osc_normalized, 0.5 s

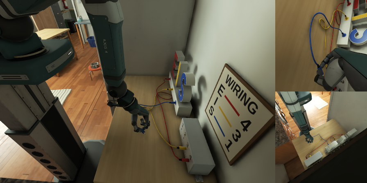R 498 -117 46, 14 -60 -79, 71 62 -35, 1, tips 18 34 108, 19 56 108, 7 45 63. Base. Camera 503 -454 541, -5 78 -62, 100 5 -3

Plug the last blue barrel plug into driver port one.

[0.325, 0.057, 0.005, -0.166, 0.259, 0.463, 0.99, 0.000, 0.000, 0.000, 0.000, 0.000, 0.000, 0.000, 0.000, 0.000, 0.000, 0.000, 0.000]
